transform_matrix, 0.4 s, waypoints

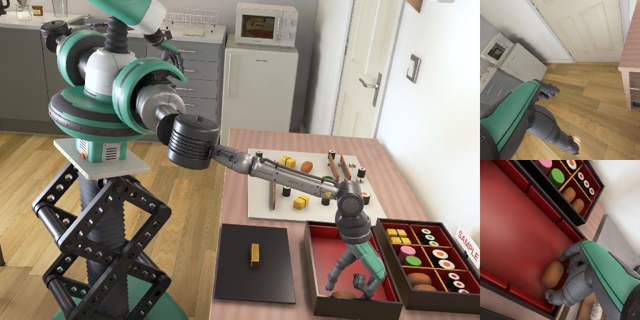R 174 -801 45, -35 12 -93, 70 -63 -34, 41, tips 16 8 124, 16 86 125, 6 44 74, -10 40 66, -21 39 59. L 423 338 211, 0 0 -100, -98 -18 0, 96, tips 15 12 123, 21 -106 124, 4 -106 125, -13 -107 122, -28 -104 102. Base. Camera -503 -1208 689, 59 69 -43, 78 -62 7
right matrix: 0.621 0.702 -0.349 0.174 0.771 -0.626 0.115 -0.801 -0.138 -0.341 -0.930 0.045; gripper: 0.041; thumb: 0.016 0.008 0.124; index: 0.016 0.086 0.125; middle: 0.006 0.044 0.074; ring: -0.010 0.040 0.066; little: -0.021 0.039 0.059
left matrix: 0.178 -0.984 0.004 0.423 -0.984 -0.178 0.004 0.338 -0.003 -0.005 -1.000 0.211; gripper: 0.096; thumb: 0.015 0.012 0.123; index: 0.021 -0.106 0.124; middle: 0.004 -0.106 0.125; ring: -0.013 -0.107 0.122; little: -0.028 -0.104 0.102
base: 0.000 0.000 0.000

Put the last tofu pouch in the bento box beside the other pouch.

right matrix: 0.578 0.655 -0.487 0.171 0.796 -0.584 0.160 -0.797 -0.180 -0.480 -0.859 0.050; ring: -0.010 0.041 0.066; little: -0.021 0.040 0.059
left matrix: 0.174 -0.985 0.005 0.423 -0.985 -0.174 0.000 0.339 0.001 -0.005 -1.000 0.211
